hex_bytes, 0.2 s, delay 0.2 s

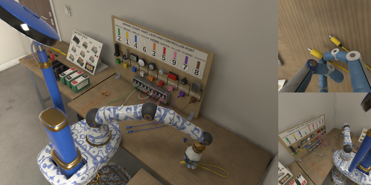R 288 1184 710, -25 97 1, 97 25 -2, 14, tips 0 28 102, 9 0 133, -8 0 133. Base. Camera 1236, 0 66 75, 100 -1 0

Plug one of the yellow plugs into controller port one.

93D61A7627FD7A05D0FFB800800800800800800800800800800800800
